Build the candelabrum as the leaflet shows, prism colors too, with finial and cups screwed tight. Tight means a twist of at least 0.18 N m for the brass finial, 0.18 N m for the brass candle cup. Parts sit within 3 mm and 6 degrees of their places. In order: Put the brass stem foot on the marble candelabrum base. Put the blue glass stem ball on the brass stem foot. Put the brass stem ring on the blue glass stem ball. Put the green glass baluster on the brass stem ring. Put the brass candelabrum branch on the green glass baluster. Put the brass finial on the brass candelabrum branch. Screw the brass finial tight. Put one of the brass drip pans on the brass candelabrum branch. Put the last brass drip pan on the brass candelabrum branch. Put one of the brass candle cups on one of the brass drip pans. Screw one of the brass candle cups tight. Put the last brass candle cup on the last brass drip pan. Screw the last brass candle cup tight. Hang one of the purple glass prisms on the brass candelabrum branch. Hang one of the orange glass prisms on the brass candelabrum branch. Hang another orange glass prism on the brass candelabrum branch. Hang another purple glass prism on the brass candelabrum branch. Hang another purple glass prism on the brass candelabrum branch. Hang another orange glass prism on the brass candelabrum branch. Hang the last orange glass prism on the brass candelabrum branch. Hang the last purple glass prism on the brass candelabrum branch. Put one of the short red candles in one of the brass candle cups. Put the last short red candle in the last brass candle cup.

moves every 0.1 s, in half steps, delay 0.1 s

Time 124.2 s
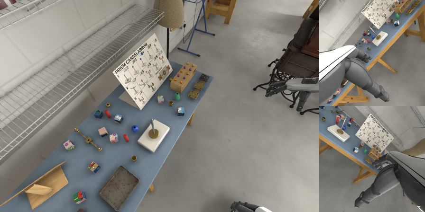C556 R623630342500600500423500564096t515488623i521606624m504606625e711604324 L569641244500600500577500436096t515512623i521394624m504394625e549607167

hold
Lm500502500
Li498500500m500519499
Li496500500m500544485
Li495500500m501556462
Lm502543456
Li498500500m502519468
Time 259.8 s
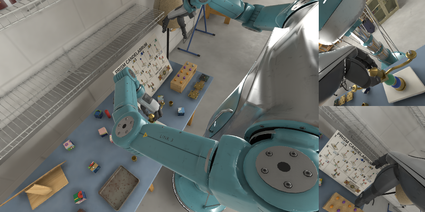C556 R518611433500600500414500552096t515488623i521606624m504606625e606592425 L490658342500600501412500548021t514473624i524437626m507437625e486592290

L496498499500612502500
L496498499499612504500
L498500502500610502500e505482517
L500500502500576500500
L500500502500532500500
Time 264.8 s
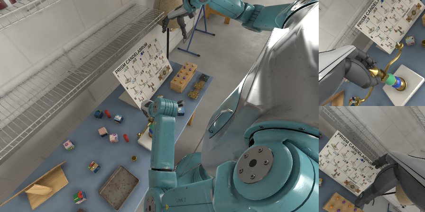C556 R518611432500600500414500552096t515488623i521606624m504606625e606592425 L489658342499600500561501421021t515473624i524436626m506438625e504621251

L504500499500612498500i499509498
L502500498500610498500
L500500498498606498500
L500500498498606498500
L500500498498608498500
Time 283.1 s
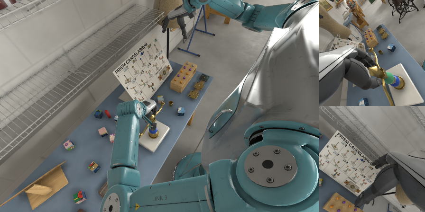C556 R518611432500600500414500552096t515488623i521606624m504606625e606592425 L489658341500600499473499404035t515478624i524429625m506428625e483602249

L500498502502392500500
L500498502502390500500
L500498502502388502500
L502498502502386502500
L502498500502386502500
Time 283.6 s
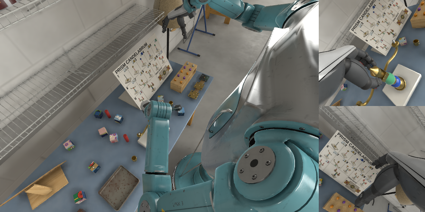C556 R518611432500600500414500552096t515488623i521606624m504606625e606592425 L489658341501600500565499424035t515478624i524429625m506428625e501618248

L500498500500388502500e570530587
L500498500498388502500
L500498502500392502500
L504498501500424502500
Lt500499500
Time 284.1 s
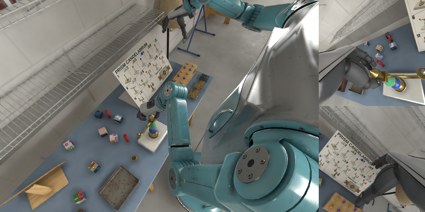C556 R518611433500600500414500552096t515488623i521606624m504606625e606592425 L489658341501600501599499512035t515479624i524429625m506428625e520626270

hold
hold
L502500500500500500500
Lt500496500i500503500m500504500
L504500503t500495500
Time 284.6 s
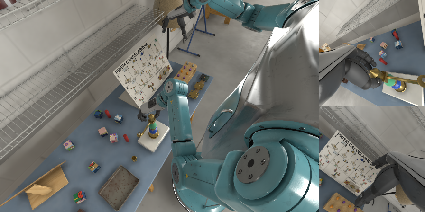C556 R518611432500600500414500552096t515488623i521606624m504606625e606592425 L489658341500600501598500519034t515478624i524429625m506428625e523626274

L504500503i500504500m500504500e493498503
Lt500501500i500504500m500504500
L500500500500516500500m500504500
L500500500500556500500i500504500m500504500
L500502500500594500500i500504500m500504500
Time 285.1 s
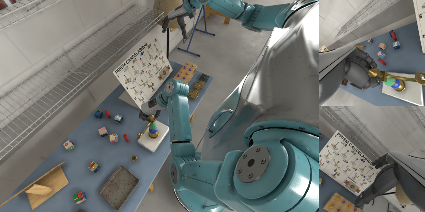C556 R518611433500600500414500552096t515488623i521606624m504606625e606592425 L490658342500600501600500510026t515476624i524434625m506435625e521626274

L498500498500608500500m500499500e429486405
L500500500500612500500t500498500i500499500m501500500
L502500500500612500500t501488498i499504499m500504499
L502498500500602498500t502477493i498509497m500510496
L500498500502580498500t503468487i497516494m499515493e436452459
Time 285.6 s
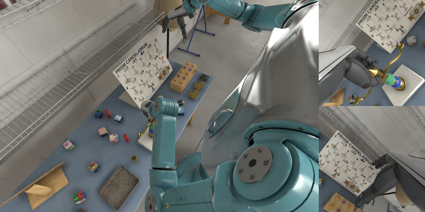C556 R518611433500600500414500552096t515488623i521606624m504606625e606592425 L489658342499600499565500424021t516473624i524436625m506437625e505621252

L500498500502560498500t502471488
L500496500500552498500t502471489i498517494m499515493
L500496500500550500500i498518494
L500498500500550500500t501475491i498516495m499514495
L500498500500552498500t501474490m499514494
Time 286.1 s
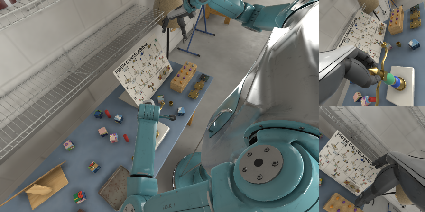C556 R518611433500600500414500552096t515488623i521606624m504606625e606592425 L489658342499600500516500401018t516471624i524437625m506438624e492611245

L500498500500552498500
L500498500500550500500t502471488i497517494m500515493
L500498500500550500500
L500498500500550500500
L500498500500550500500
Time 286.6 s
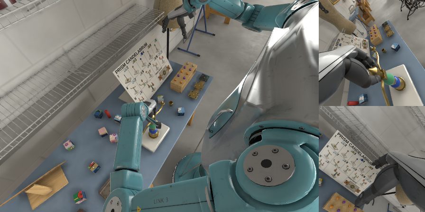C556 R518611433500600500414500552096t515488623i521606624m504606625e606592425 L489658342500600500471500404018t516471624i524437625m506438625e484603248

L500498498500552500500t501472489i497516494m500514493
L500498498500552500500t500480493i498513496m500511495
L500498498500550500500t500479493
L500498498500550502500
L500498498498550502500t500480494i498512496
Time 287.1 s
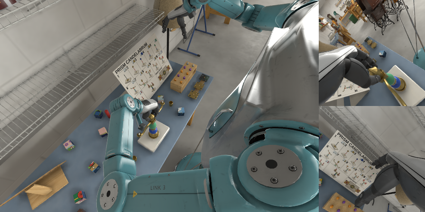C556 R518611433500600500414500552096t515488623i521606624m504606625e606592425 L490658342500600501431501427019t515471624i524437625m506438625e481600256

L498498498498552502500t501477492i497514495m500512494
L498498498500552500500t501474490i497515494m500514493
L498498498500550500500t502471488i497517494m500515493
L498498498500550502500
L498498498500550502500
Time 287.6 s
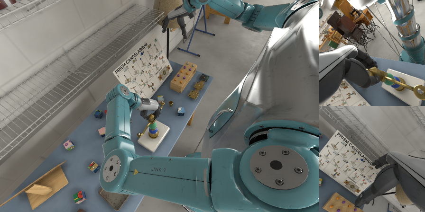C556 R518611433500600500414500552096t515488623i521606624m504606625e606592425 L490658342500600501406501466018t515471624i524437625m507438625e481598268

L498498498498550502500
L498498498498550502500
L498498498500550502500
L498498498500550502500
L498498498500552502500
